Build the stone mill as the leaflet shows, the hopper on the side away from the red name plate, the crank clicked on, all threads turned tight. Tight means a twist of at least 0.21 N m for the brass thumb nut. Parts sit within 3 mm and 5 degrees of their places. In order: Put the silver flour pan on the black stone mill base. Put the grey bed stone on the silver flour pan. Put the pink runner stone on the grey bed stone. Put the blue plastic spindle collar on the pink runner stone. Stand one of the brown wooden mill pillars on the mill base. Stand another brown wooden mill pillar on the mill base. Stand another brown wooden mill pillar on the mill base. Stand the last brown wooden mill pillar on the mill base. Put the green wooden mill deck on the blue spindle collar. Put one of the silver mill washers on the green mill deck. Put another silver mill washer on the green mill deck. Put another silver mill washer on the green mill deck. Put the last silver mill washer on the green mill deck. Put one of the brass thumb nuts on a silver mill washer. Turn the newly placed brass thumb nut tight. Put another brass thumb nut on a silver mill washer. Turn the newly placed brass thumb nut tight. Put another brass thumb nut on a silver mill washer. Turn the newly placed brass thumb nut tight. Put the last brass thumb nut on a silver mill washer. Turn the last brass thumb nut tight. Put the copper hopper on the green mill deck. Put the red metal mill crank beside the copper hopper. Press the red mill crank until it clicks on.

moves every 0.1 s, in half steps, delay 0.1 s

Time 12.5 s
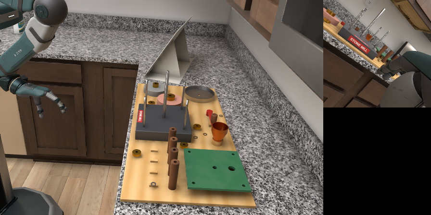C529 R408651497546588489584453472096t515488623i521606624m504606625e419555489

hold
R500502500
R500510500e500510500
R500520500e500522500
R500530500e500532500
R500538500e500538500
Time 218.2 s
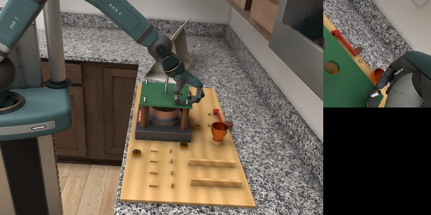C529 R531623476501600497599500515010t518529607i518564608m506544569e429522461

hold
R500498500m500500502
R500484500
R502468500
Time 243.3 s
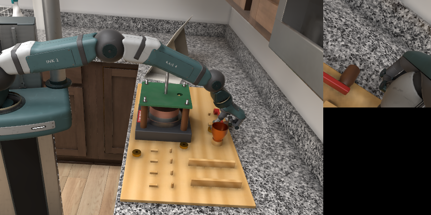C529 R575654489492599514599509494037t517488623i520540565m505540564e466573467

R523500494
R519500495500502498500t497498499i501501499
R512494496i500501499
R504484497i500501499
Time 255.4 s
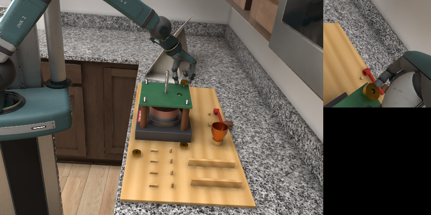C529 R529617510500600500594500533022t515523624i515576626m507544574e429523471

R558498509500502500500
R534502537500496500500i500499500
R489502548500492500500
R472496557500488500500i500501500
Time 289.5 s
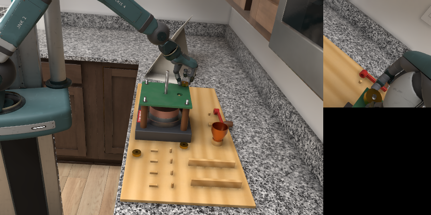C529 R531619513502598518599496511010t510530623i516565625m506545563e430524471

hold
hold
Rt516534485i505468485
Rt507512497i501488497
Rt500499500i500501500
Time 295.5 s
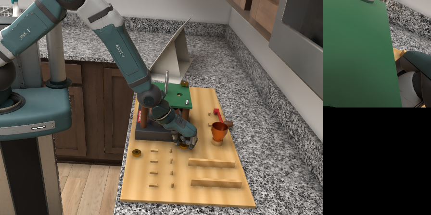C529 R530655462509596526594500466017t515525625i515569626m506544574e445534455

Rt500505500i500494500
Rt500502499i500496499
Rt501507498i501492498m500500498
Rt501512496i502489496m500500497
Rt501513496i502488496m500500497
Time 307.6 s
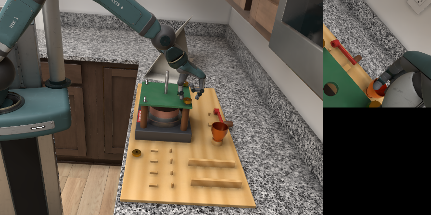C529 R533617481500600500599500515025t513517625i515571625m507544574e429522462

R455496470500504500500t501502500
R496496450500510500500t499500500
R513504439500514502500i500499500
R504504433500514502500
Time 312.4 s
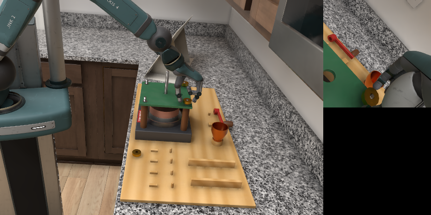C529 R530618477500600500599500512020t515523624i515571625m507544574e427521460

R491498497
R483498495500502500500
R480498473500506500500
R486500451500510500500
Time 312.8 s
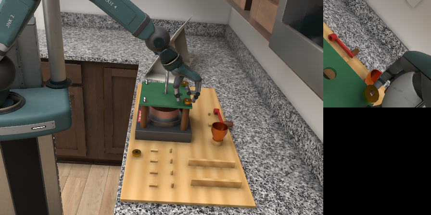C529 R529618476500600500599500511021t515523624i515574626m507544574e425520460

R525500464
R560500495i500498500
R541502528500494500500
R497502549500490500500
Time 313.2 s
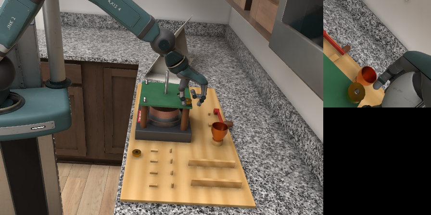C529 R535618471500600500600500508020t515523624i515572626m507544574e428522459

R485496561500488500500
R496496563500488500500
R478502540t507504501
R446502506t505506500
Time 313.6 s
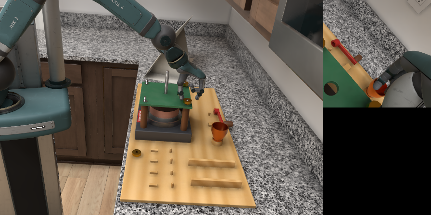C529 R533618483500600499599500516023t514520624i515571626m507544574e429522462

R459496472502504498500t501502500
R497496452500510498500t499500500
R511504442500512502500
R504504435500512502500
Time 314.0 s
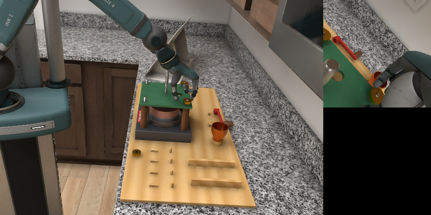C529 R528618478501600500599499513021t516523625i516575626m507544574e424520461

R522498456500508500500i500495499
R551496492
R541504528500496500500i500499500
R503502548500490500500i500501500
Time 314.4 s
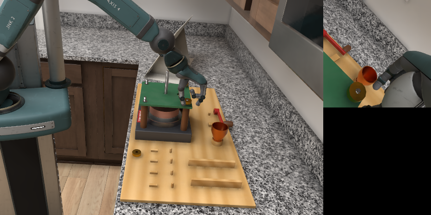C529 R535618472500600500600500508020t515522625i515570625m507544574e428522459

R487496559500488498500
R495496561500490500500t507502500
R478500540500494500500t508505499
R448502506t505506499
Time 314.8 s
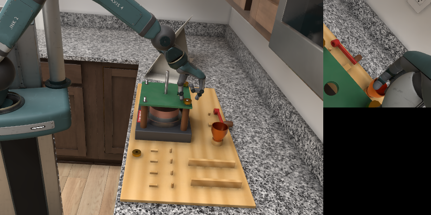C529 R533618483500600500599500516023t514520625i515571625m507544574e429522462

R459496470500504498500t500502500
R497496452500510500500t498500500
R511502442500512502500
R502506435500512502500i499498500
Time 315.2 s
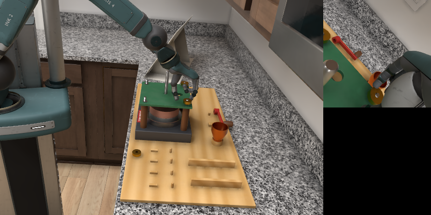C529 R527617479501600500599499513021t516523624i516573625m507544574e424520461

R522500456500508500500i499495500
R553498492500502500500
R541502528498496500500i500499500
R501502548500490500500
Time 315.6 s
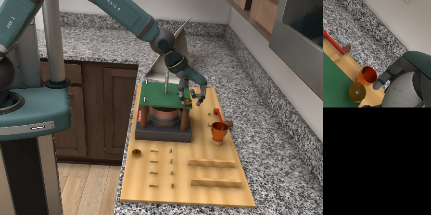C529 R535618472500600500600500508020t515523624i515571626m507544574e428522459

R487496559500488498500
R500496563500490500500t508500501
R511500547500494500500t514502501
R510502523t512509500
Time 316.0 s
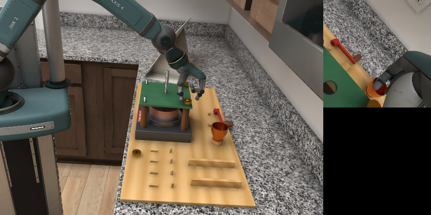C529 R534618483500600500599500516025t512517625i515571626m507544574e430523462

Rt504504500
Rt499501500
R498500500t497500500
hold
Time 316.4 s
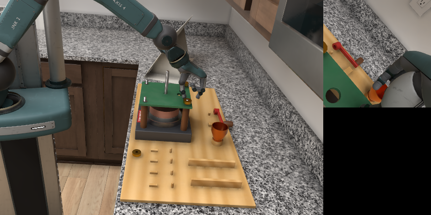C529 R534618484500600500599500516019t517523624i515571626m507544574e430523463

R481500497500500500500
R444498492
R444498480500502500500
R484498460500508500500
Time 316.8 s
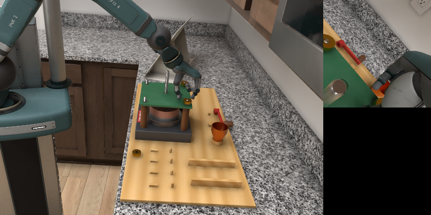C529 R528618483500600500599500516020t516523624i515571626m507544574e426521462

R518502459496502499500
R525506478489488494500
R515504490484478490500
R504500499482474491500
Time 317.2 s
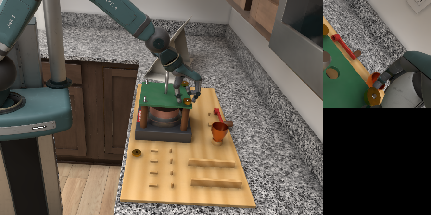C529 R530619477504600495598497520020t516523624i515571626m507544574e426520461

R501500504481474493500
R499500504481474495500
R498500502481476493500
R496500503483476493500
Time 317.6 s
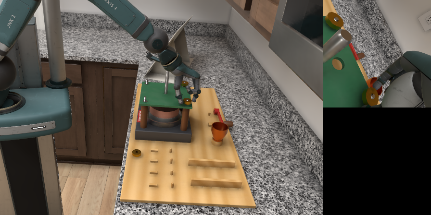C529 R530618477511598483592497538020t516523624i515571626m507544574e426520461

R497502505482476491500
R497502505482478491500
R496500503484478490500
R496500501484480488500
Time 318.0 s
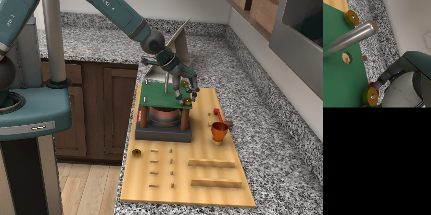C529 R530619477521594473584496554020t516523624i515571626m507544574e425520462

R496500501489484492500
R498500500493492495500
hold
hold
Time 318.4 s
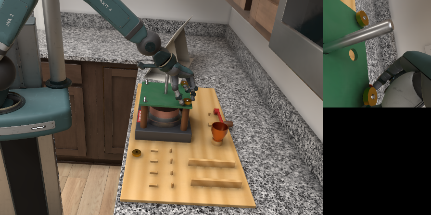C529 R530619477529590468579496561020t516523624i515571626m507544574e424519462

hold
Rt500505500i500495500
hold
Ri500494500
Rt500501500i500498500
Rt501517495i502482494m500500498
Rt503533487i505467486m500500497
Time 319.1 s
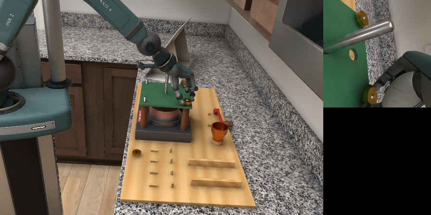C529 R530619477529590468579496561015t516526625i515568626m507544574e424519462

Rt505543479i508458477m500500497
Rm500500497
Rt506542479i507459477m500500497
Rm500500497
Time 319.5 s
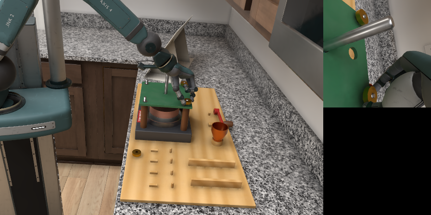C529 R530619477529590468579496561011t515529624i515565625m507544571e424519462

Rm500500497
hold
Rm500500497
R498500500
Rm500500497
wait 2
R498498502t504526490i505473489
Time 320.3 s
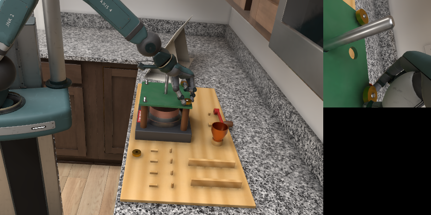C529 R530619477529590468579496561010t514529624i515565625m507544564e424519462

Rt501505499i501495499m500500501
Rt500498500i500502500
Rt500497500i500504500
Rt500493500i500506500m500500502
Rt501493500i501506500m500499505
Rt501495500i500503500m500500506
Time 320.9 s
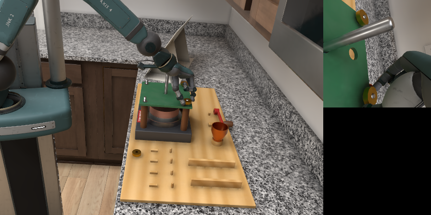C529 R530619477529590468579496561017t514525624i515570625m507544565e424519462

Rt501499500i500499500m499500506
Ri500499500m499500504
Ri500499500m500500503
Rm500500502
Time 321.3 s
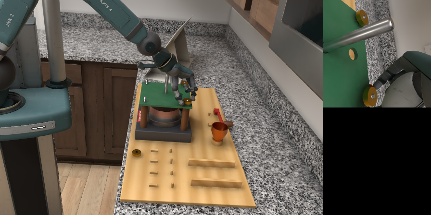C529 R530619477529590468579496561022t515521624i515572625m506543573e424519462

hold
hold
R496500503
R497500505
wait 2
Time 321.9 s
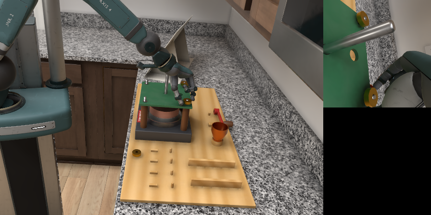C529 R530619478529590468579496561022t515521624i515572625m506543574e423519462

hold
Rt500504500i500495500
hold
Ri500495500
Rt500503500i500495500
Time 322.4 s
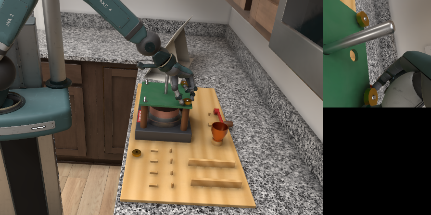C529 R530619478529590468579496561017t515524624i515569625m506543574e423519462

Rt500503500i500499500
Rt500499501i500499500
R498500500t501512497i502486496m500500499
Rt503529490i505470488m500500497
Rt505542480i508458477
Rm500500497
Rt505541480i509459477m500500497
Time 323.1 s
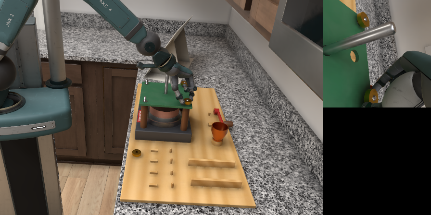C529 R530619478529590469579496561011t516528624i515565625m506543572e423519462

Rt504540480m500500497
R502498498500500500500m500500497
Rm500500497
hold
R500500498m500500497
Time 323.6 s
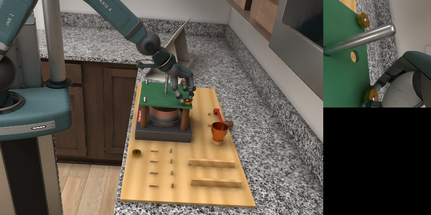C529 R530619478529591468579497562009t516530623i515564625m506543568e423519462

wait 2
Rm500501498
Rt502528488i506469486m500501499
Rt500509498i501490498m500500501
Rt500499500i500501500m500499501
Rt500497500i500503500
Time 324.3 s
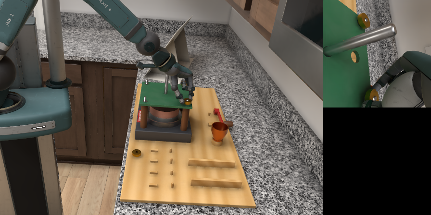C529 R529619478529590469579496562010t516530623i515565625m506544563e423519462

Rt500494500i500505500m500500501
Rt499493500i500506500m500500505
Ri500506500m500500506
Rt499497501i500501500m500500506
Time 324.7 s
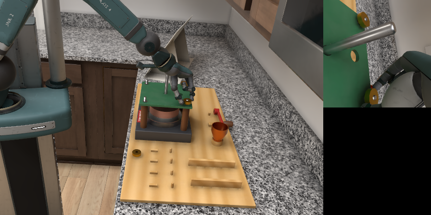C529 R530619478529590469579496561018t516524624i515571625m506543566e423519462

Rt499500501m500500505
Rm500500504
hold
hold
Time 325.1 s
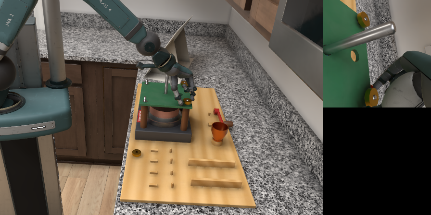C529 R530619478529590469579496561021t515522625i515572625m507543573e423519462

hold
R502498498
hold
R502500498
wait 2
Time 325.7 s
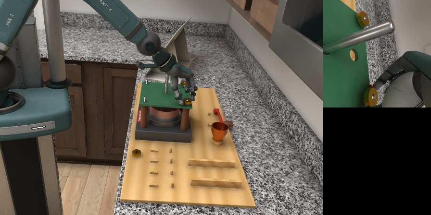C529 R530619477529590468579496561021t515522625i515572625m507543574e423519462

Rt500502500i500499500
Rt500506500i500495500
hold
Rt500505500i500495500
Rt500500499
Rt501518495i502482495m500500499
Rt503534486i505467486m500500497
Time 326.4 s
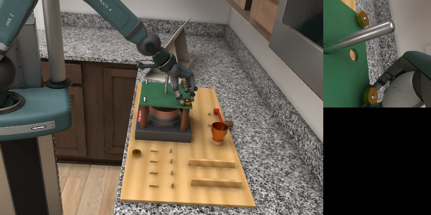C529 R530619477529590468579496561015t515526625i515568626m507543574e423519462

Rt505544478i508459477
Ri507460478m500500497
Rt505540481i504463481m500500497
R502498498t505540480i506462480m500500497
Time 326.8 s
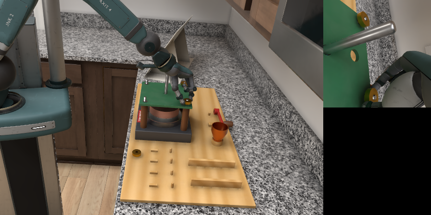C529 R530619478529590468579496561010t516529624i517565625m507543570e423519462

Rt505542479i506461479m500500497
Rm500500497
Rm500500497
R504498497504504501500
R505498495509510505500m500501497
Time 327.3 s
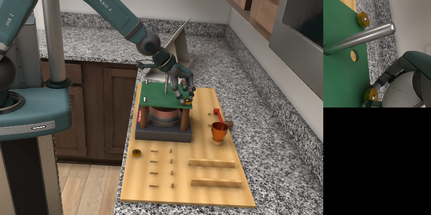C529 R530619478528591468579497561010t516529624i516565625m507543566e423519462

R505498495511514508500
R505498493513516508500
R505498493513516508500
R505498493513518506500
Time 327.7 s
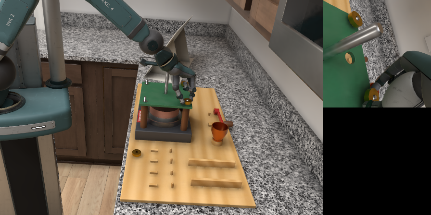C529 R530619478520594474585496553010t515529624i517565625m507544563e424520462

R507498491513518506500
R506496489513518506500
R506496489513520506500
R506498489515520506500t508542478m500501499
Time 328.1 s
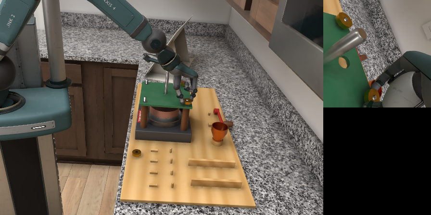C529 R530619478513597480591497542010t514529624i517565625m507544563e425520461

R504498487511516504500
R504498489
hold
hold
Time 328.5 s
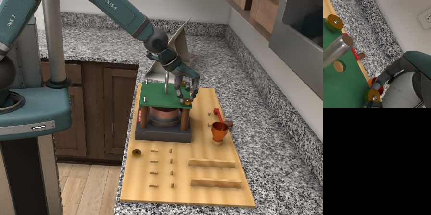C529 R530619478509599485594497534010t514529624i518564625m507545562e426520461

R504498487506510501500
R506498485513518504500
R506498485517524504500t509542478
R504496483517524504500
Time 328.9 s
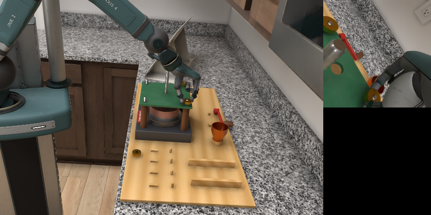C529 R530619478507599489596497529010t514529624i518565625m507545562e426520461

R504498483517524504500
R504498483516524502500
R501498482516524502500
R501498482516522502500
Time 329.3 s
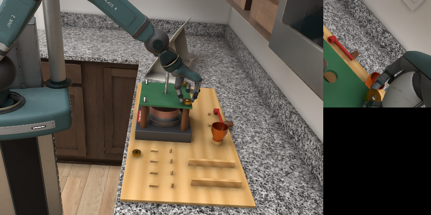C529 R530619477504600501599496511010t515530624i518565625m507545562e426520460

R502498484510516500500
hold
Rt509542478i505461478
hold
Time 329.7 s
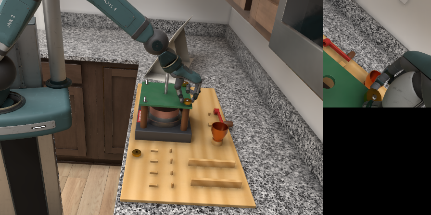C529 R530619477503600507600496503010t515530624i518565625m507545562e426520460

hold
R500498484506508499500
R499498482510516500500
R499498482514518500500
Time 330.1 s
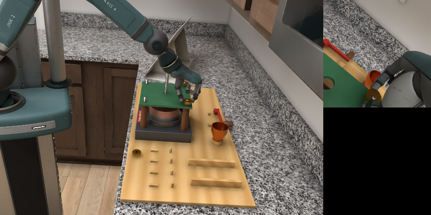C529 R530619477504600509600496500010t516530624i518565625m507545562e426520460

R499498482514518500500
R497498482514518498500
R497498480512518498500
R497498482508512499500
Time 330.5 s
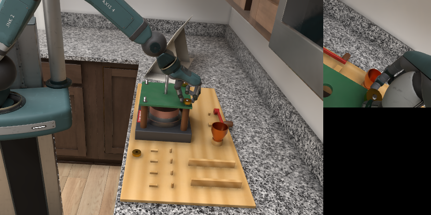C529 R530619477506598517599496488010t516530624i518565625m507545562e425520460

Rt510541478
Rt505541479
hold
R499498496500500500500
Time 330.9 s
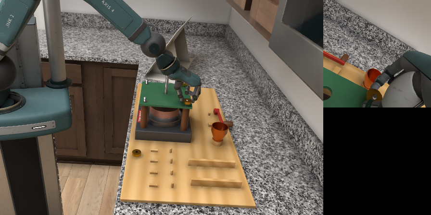C529 R530619477507598519599496485010t516530624i518565625m507545562e425520460

hold
hold
R498500490
hold
